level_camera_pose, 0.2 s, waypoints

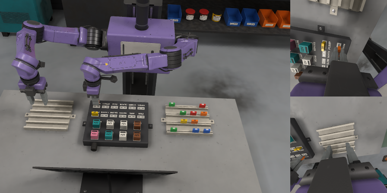R -407 882 762, 0 100 0, -100 0 1, 46. L -180 951 831, 0 100 0, 1 0 100, 8. Base. Camera 1030, 4 74 67, 100 -5 0
R398721440500600500400500501046 L455738458500600500501500600008 B500500500

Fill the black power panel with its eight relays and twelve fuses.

R398721441 L455738458500600500501500600000
